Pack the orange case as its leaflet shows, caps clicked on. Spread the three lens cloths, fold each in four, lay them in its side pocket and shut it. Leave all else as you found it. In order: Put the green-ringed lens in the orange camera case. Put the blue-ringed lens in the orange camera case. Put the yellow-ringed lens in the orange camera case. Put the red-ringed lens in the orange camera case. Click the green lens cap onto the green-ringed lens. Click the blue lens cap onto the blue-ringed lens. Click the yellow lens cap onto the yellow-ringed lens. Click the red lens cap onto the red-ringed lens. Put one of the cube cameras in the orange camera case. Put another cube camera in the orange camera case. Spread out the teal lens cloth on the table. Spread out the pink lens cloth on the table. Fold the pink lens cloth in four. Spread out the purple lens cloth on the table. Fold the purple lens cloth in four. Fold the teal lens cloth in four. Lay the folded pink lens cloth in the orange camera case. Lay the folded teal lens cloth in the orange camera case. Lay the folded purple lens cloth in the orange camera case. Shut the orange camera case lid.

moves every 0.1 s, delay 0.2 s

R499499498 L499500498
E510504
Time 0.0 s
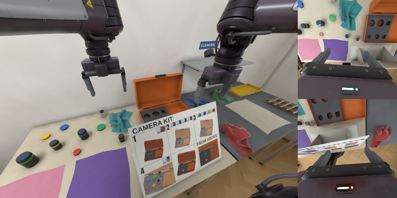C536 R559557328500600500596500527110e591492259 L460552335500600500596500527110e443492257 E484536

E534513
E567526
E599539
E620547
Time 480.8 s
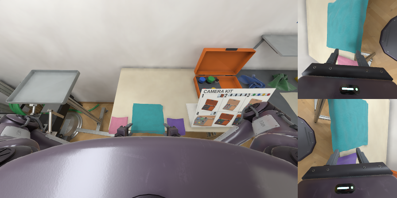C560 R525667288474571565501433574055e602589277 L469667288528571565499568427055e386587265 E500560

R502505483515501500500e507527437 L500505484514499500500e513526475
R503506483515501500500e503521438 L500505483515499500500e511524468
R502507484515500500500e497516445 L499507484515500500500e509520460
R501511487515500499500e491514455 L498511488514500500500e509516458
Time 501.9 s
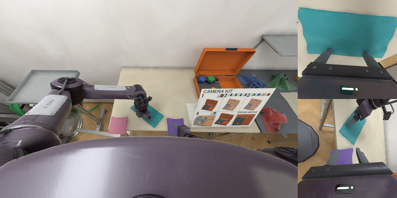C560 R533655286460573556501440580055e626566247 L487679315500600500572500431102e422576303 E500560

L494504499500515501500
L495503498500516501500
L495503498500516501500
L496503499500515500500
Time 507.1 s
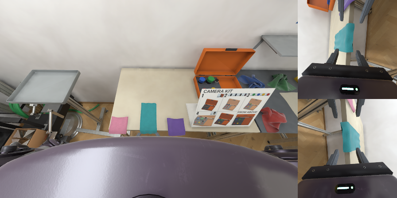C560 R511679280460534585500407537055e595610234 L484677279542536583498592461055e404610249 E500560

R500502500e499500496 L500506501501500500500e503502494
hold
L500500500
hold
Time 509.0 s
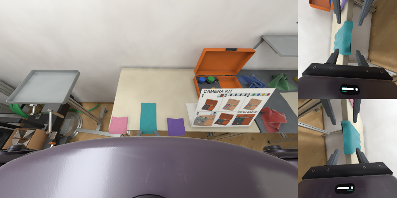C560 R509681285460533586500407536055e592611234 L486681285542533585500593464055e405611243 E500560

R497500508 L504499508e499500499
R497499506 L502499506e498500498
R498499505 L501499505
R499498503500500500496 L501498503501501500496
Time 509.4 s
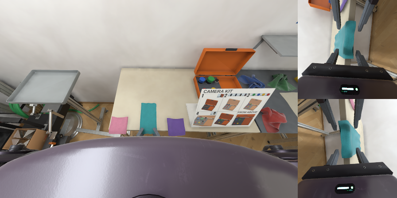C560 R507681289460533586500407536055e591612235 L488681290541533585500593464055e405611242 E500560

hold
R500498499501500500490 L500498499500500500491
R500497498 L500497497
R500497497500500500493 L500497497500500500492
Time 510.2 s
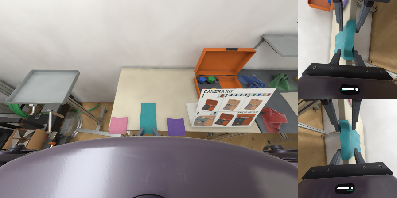C561 R507681289460535585499407537036e592611234 L489681289542534584499593463036e404611241 E500560

R500490493 L500490494
R500487493503500501484 L500487494503499499484
R500487492 L500487493504499499500
R500488492503501502479 L500488492504500499480
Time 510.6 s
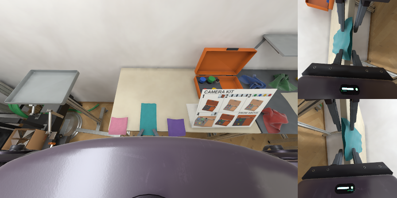C561 R507681287460536585499408539029e592611233 L489681287542536583499592461028e404610240 E500560

R500488491
R500489491503500501471 L500489491503499498472
R500489490503500501500
R500490490 L500490491503500499500
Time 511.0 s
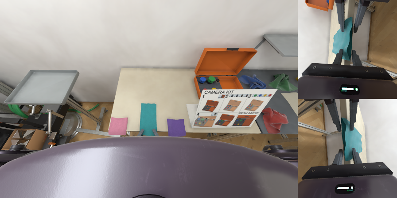C561 R507682287460536585499408539029e592611232 L489682287542535584499592462028e405611239 E500560

hold
hold
hold
hold
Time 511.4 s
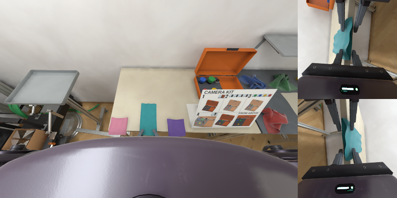C561 R507682287460535585499407538029e591612232 L489682287542534584499593463028e405611239 E500560

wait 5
R500494495502500501510 L500494495502500499510
R500497499502500501513 L500497499502500499514
R500498500 L500498501
R501498500 L500499501
R501501502
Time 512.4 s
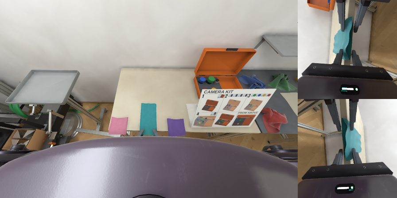C560 R507682289460533586500407536038e591612235 L489682289542533585500593464040e405611242 E500560

R500501502 L500501502
R500500497 L500500498
R500498494 L500498494
R500497494 L500496494
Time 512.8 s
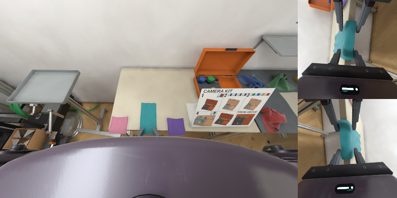C560 R507682290460533586500407536042e591612235 L489682290542533585500593464042e405611242 E500560

R500496497 L500496497
L500497499
hold
hold
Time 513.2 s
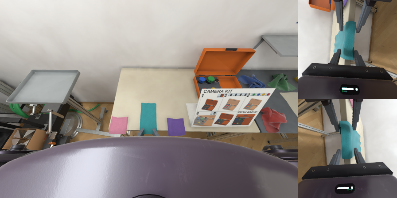C560 R507681289460533586500407536042e591612235 L489681289542532585500593464042e405611242 E500560

hold
R500498499
hold
hold
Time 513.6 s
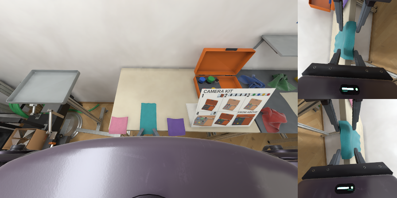C560 R507681289460533586500407536042e591612235 L489681289542532585500593464042e405611242 E500560

L500498499
hold
hold
hold
R500499500500501500500 L500499500
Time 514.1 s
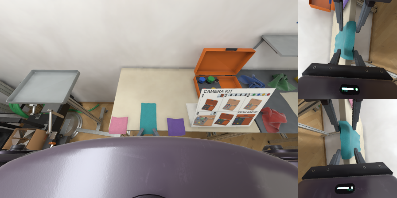C560 R507681289460533586500407536042e591612235 L489680289542533585500593464042e405611242 E500560

R500499501500501500497 L500499501500499501497
R500498501 L500498501
R500496500 L501497499500500500491
L500497499
R500497498 L500498498500500500492
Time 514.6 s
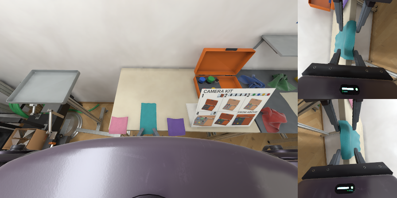C560 R507680289461533586501407536042e591612235 L489680289541533585500593464041e405611242 E500560

R500497497500500500487 L500498497
R500498497500500500479 L500498497500500500492
R500499497 L500498498
R500499498500500500491 L500498498500500500491
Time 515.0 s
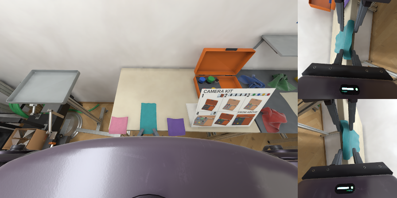C560 R507679288461533586501407536020e592611235 L489679289541533585500593464020e404611241 E500560

R500499498 L500499497
R500499497500500500493 L500500497500500500494
R500501497500500500493 L500501497500500500494
R500502497500500500494 L500502497500500500494
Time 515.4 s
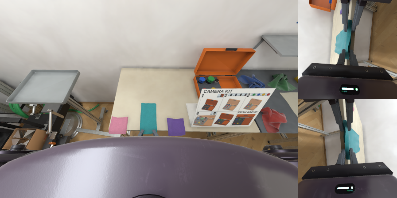C560 R507679288461533586501407536013e592611234 L489679288541533585499593464011e404611241 E500560

L500501498500500500494
L500500499500500500494
hold
hold
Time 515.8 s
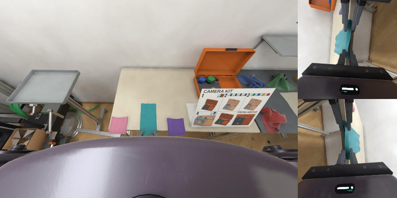C560 R507680287461533586501407536013e592612234 L489680287541533585499593464011e404611241 E500560

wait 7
R500497500500500500510 L500497500500500500512
R500495501500499500513 L501495501500500499515
R500495500 L501495501
R500496499 L500496499
R500496498 L500496497
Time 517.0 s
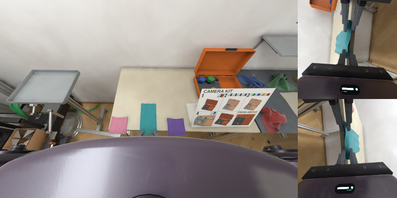C560 R507678287460533585500407536020e593611234 L489678288542533585500593464025e404610241 E500560

R500496496 L500496496
R500496495 L500496495
R500497496 L499497495
R500498497
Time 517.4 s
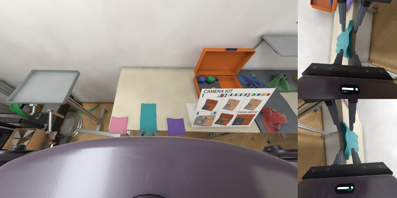C560 R507676286460533585500407536026e593611234 L489677286542533585500593464026e403610241 E500560

hold
hold
R500500499500500500497 L501499500500500500497
L501499499
hold
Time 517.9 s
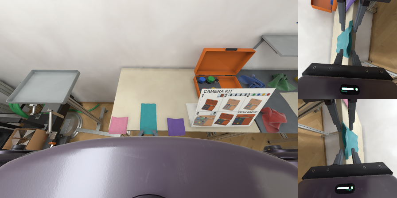C560 R507676286460533585500407536026e594610234 L489676286542533585500593464026e403610240 E500560

hold
hold
hold
hold
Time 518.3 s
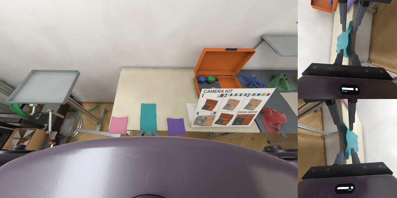C560 R507676286460533585500407536023e594610234 L489676286542533585500593464023e403610240 E500560

R499498500 L500499500500500501500
R498497502501501500500 L500498502
R498498503 L500498503
R499498503500500500500 L500498503500501500500
R500498504 L500498503
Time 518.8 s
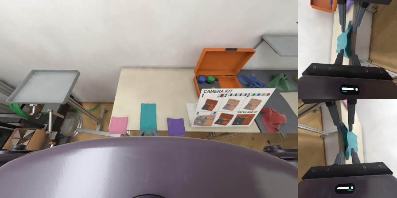C560 R506676286461533586501407536023e593611234 L489676287541533585499593464023e403610241 E500560

R500499504 L500499503
L501499502
hold
hold
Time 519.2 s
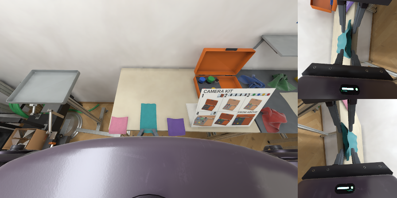C560 R506675288460533586501407536023e593611234 L489675288542534584499593463023e402609242 E500560

hold
R501501498500500500497 L499501498501499500497
R501502497 L499502497
R501503496 L500503496
R500504496 L500504496500500500497
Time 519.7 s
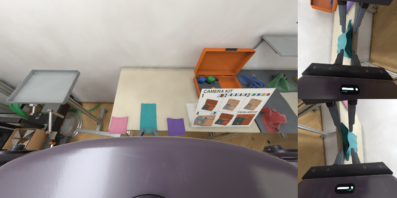C560 R506676288460533586500407536023e593611234 L489676288541533585499593464023e403610241 E500560

R500503497500500500497 L500503497
L500501499500500500497
R500500499500500500497
L500499500500500500497
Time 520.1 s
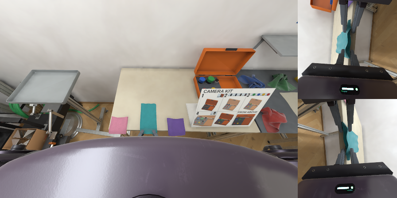C560 R506677287460533586500407536017e593611234 L489677287541533585499593464015e403610241 E500560

R500500499500500500497
L500500499500500500497
R500499500500500500497
L500500499500500500497
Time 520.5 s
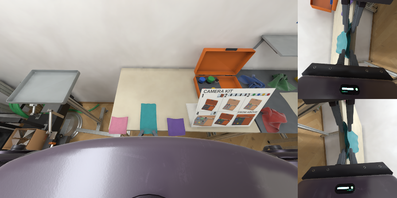C560 R506677286460533586500407536011e593611234 L489677287541533585500593464013e403610241 E500560

R500500500500500500497
R500500499
Re499500504
hold
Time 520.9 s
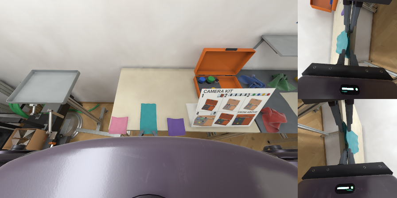C560 R506677287460533586500407536002e593611234 L489677287541533585500593464013e403610241 E500560

hold
R500499500 L500499500499500500500
R500498500499500500500 L500498500498500500500
R500498501497500500500 L500498501497500500500
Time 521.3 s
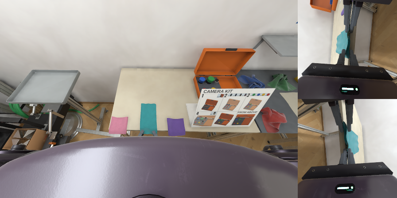C560 R506677287460533586501407536002e592611235 L489677287541533585500593464013e403610241 E500560

R500497502495500500500 L500497502495500500500
R500496503493500500500 L500496503493500500500
R501495504491500500500 L500495503491500500500
R500494505489500500500 L500494505490500500500
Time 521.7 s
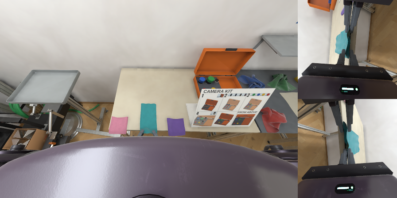C560 R506676288460538584501409542002e595609236 L489676288541539582500591458013e400608242 E500560

R500494505488500500500 L500494505489500500500
R500494505488500500500 L500493505488500500500
R500493505488500500500 L500493505487500500500
R500493504488500500500 L500493505488501500500
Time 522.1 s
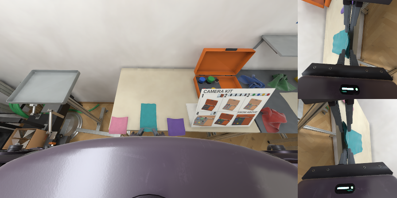C560 R506674290461552576501418557002e601605239 L489674290541552575500583444013e394603246 E500560

R500493505488500500500 L501493504488501500500
R500492505487499501500 L501492505488500500500
R500491507488500501500 L500492506488500500500
R500492507488500500500 L500492508488500500500
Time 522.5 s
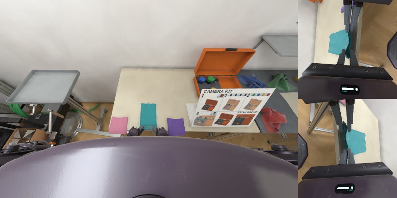C560 R506671292460565565501430571002e606601243 L489671292542565564499570429013e389597250 E500560

R499491508488500500500 L500491508487500500500
R499490509488500500500 L500490509487500499500
R500490508487499500500 L500490509488500500500
R500490508487499501500 L501490508488501500500
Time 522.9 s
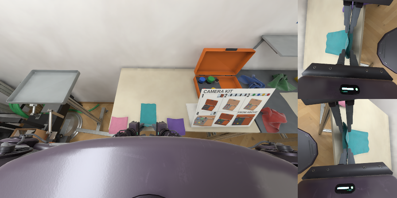C560 R506667296460576552501444583002e610596248 L489667296541576550499555417013e384591254 E500560

R500491508488500500500 L501491508487501500500
R500491508487500500500e494502517 L500491508487500500500
R500492509487500500500 L499492508487500500500
R501494510487500500500 L499494509487501500500
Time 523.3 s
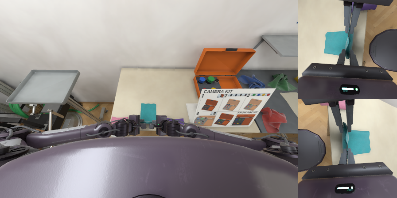C560 R506663300460584537501460592002e610595254 L489663301542584535499539408013e384588260 E500560

R501495510487499500500 L500495510487501501500
R500496510487499500500 L500496511487500501500
R500497511487500500500 L500496511487500500500
R500497511487500500500 L500497511487500500500
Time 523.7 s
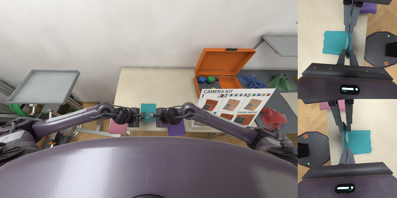C560 R506660306459589520501479598002e604597262 L489660306541589519499521402013e389589268 E500560

R500497512487500500500 L500497512488500501500
R500498514488500500500e485495528 L500499514488501501500
R501501516488499500500e486489531 L500501517488501500500e518497524
R501504520488499500500e485485533 L500504520489500500500
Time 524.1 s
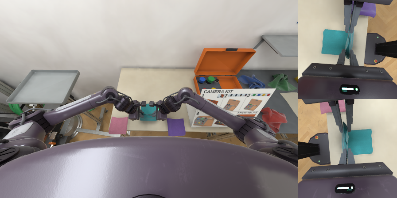C560 R506659311459591502502498600002e597597273 L489659312541591501499502400013e396590277 E500560

R500507523489500500500e484483533 L500507523489500500500
R500511524490500500500e481482532 L500510523489500500500
R500513524491500500500e477483530 L501513523491500500500e527491526
R501515524492500500500e473489525 L500516523492500501500e528490526
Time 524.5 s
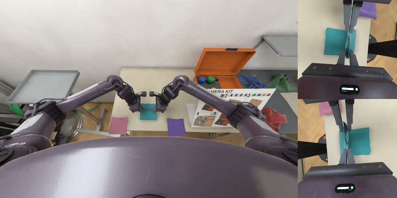C561 R506661321459590486501516599002e590590286 L489661321541590485499484401013e406588287 E500560

R501518521493500500500e469495520 L499518522493500501497e531491523
R500519518494500500500e468494518 L500518518494500500500e531491521
R500517514495500500500e469491518 L500516516496499500500e531490518
R501513511497501499500e474490514 L499513512497499501500e528492514
